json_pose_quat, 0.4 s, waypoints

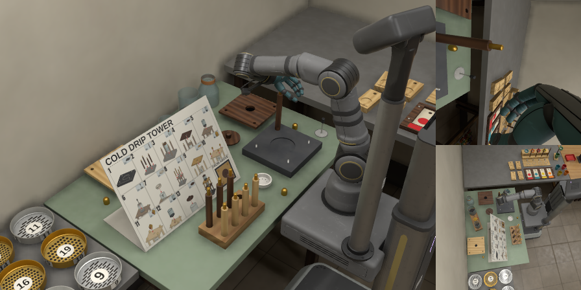R 327 -116 246, -75 -13 -64, 17 -98 0, 26, tips 13 20 104, 20 59 105, 5 58 105. Base. Camera -383 1180 1237, 48 -61 -63, -79 -62 -1
{"arm": {"position": [0.327, -0.116, 0.246], "rotation": [0.035, 0.903, 0.079, -0.421], "gripper": 0.026, "thumb": [0.013, 0.020, 0.104], "index": [0.020, 0.059, 0.105], "middle": [0.005, 0.058, 0.105]}, "base": [0.000, 0.000, 0.000]}

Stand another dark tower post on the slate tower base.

{"arm": {"position": [0.327, -0.113, 0.246], "rotation": [0.037, 0.903, 0.079, -0.422]}, "base": [-0.016, 0.089, 0.000]}
